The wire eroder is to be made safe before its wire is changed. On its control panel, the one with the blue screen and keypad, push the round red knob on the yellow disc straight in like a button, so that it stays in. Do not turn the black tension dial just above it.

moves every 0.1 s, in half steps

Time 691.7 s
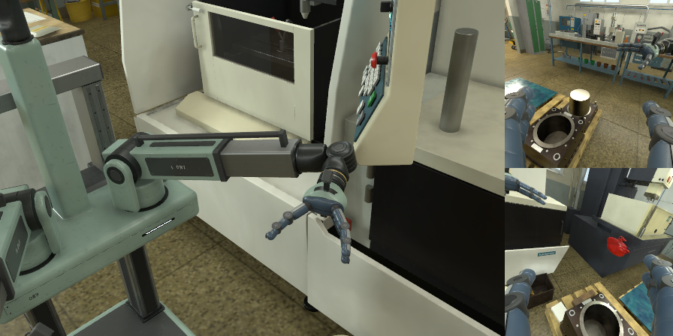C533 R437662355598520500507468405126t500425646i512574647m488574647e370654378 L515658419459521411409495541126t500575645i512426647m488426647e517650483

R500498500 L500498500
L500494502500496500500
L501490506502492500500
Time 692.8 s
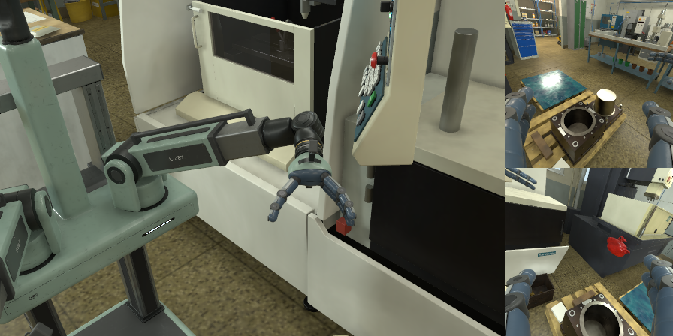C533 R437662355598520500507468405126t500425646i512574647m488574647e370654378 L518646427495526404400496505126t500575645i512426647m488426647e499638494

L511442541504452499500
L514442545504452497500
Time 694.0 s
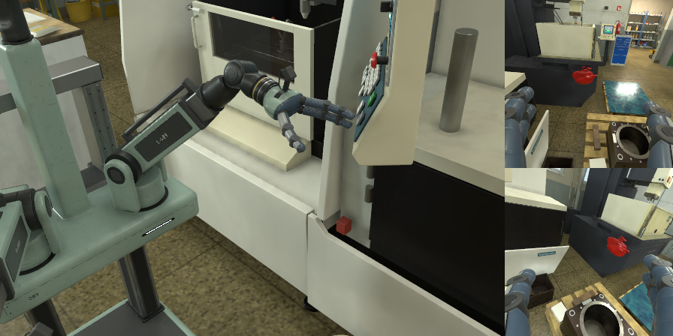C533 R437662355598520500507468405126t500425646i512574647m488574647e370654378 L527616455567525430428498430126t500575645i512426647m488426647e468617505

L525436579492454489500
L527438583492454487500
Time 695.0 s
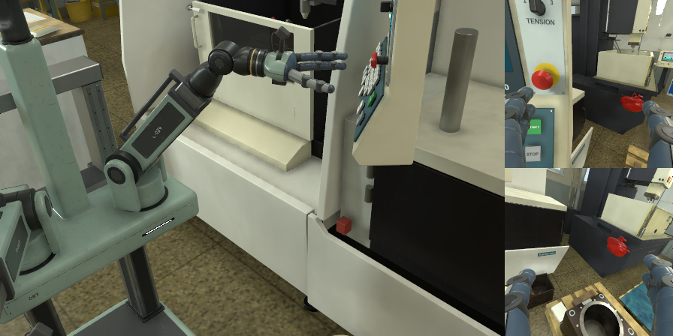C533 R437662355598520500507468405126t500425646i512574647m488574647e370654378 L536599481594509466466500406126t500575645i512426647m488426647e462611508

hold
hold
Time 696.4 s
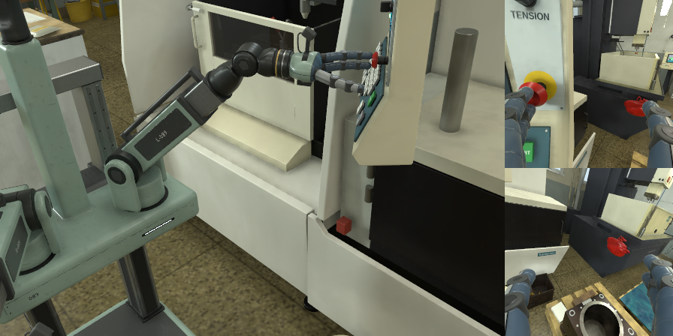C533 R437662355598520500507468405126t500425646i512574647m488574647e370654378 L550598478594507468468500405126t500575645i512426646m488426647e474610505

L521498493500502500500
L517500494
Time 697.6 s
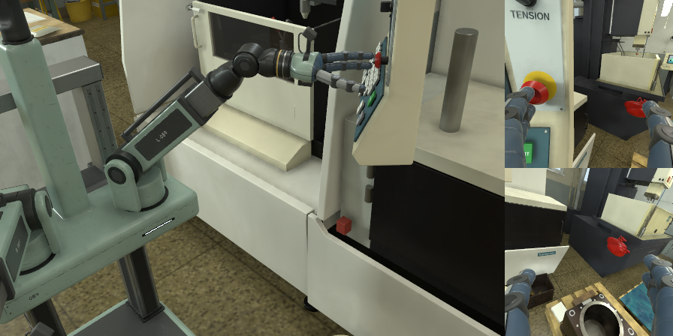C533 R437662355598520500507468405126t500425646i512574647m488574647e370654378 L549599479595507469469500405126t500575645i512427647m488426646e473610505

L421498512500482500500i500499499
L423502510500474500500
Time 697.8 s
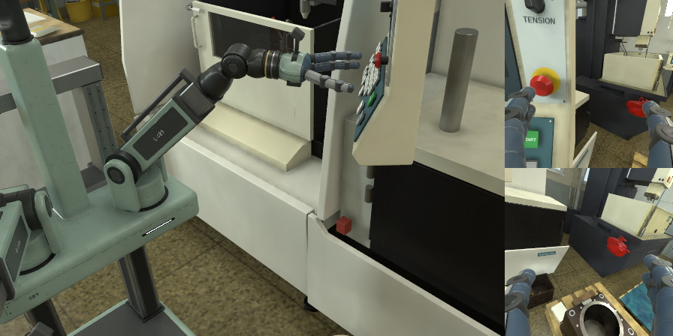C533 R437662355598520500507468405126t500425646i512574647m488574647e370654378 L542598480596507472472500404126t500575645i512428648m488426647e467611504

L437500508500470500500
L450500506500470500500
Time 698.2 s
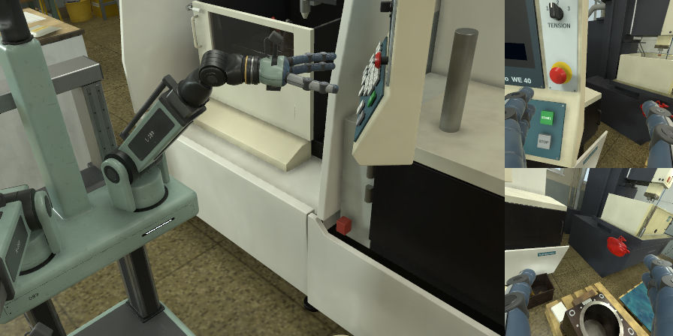C533 R437662355598520500507468405126t500425646i512574647m488574647e370654378 L533599481599507488488500401126t500575645i512426647m488426647e458612498

hold
hold
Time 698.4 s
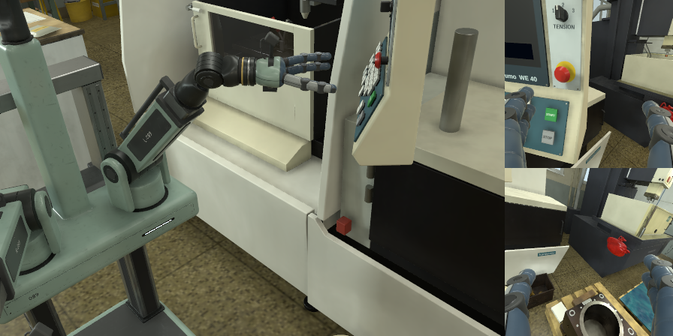C533 R437662355598520500507468405126t500425646i512574647m488574647e370654378 L532599482599507492492500400126t500575645i512426647m488426647e456612496

hold
hold
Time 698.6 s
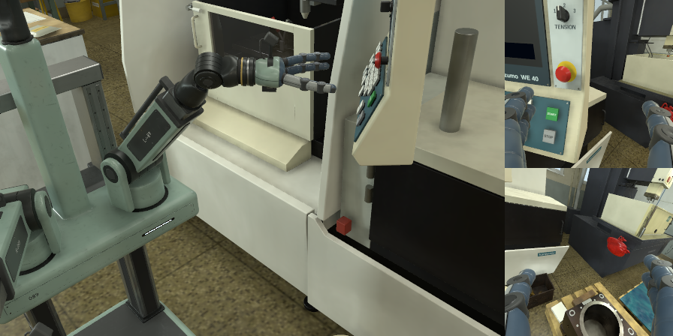C533 R437662355598520500507468405126t500425646i512574647m488574647e370654378 L531599482599507493493500400126t500575645i512426647m488426647e456612496

hold
hold
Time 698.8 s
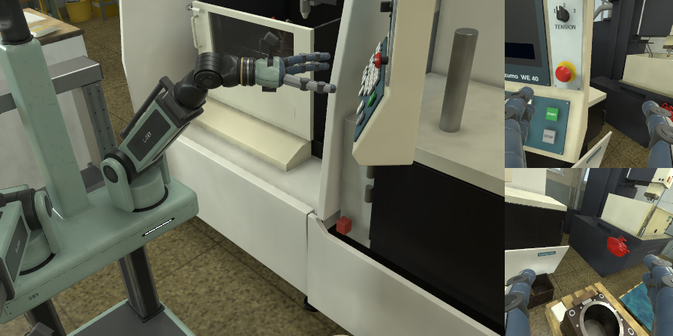C533 R437662355598520500507468405126t500425646i512574647m488574647e370654378 L531599482599507493493500400126t500575645i512426647m488426647e456612496

hold
hold
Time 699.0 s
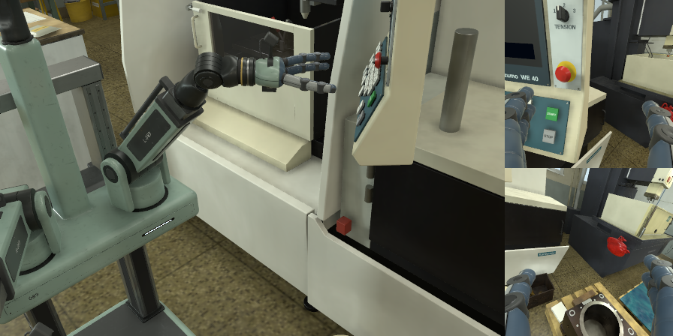C533 R437662355598520500507468405126t500425646i512574647m488574647e370654378 L531599482599507493493500400126t500575645i512426647m488426647e456612496

hold
hold
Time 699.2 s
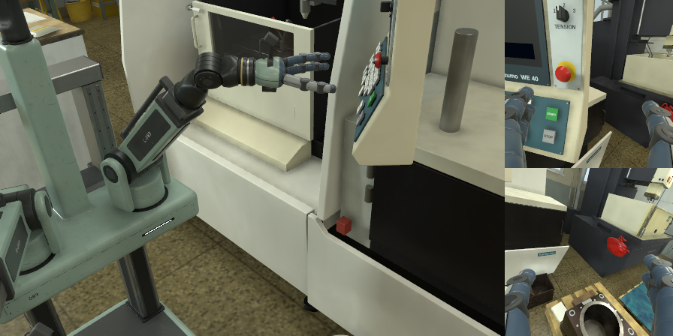C533 R437662355598520500507468405126t500425646i512574647m488574647e370654378 L531599482599507492492500400126t500575645i512426647m488426647e456612496

done
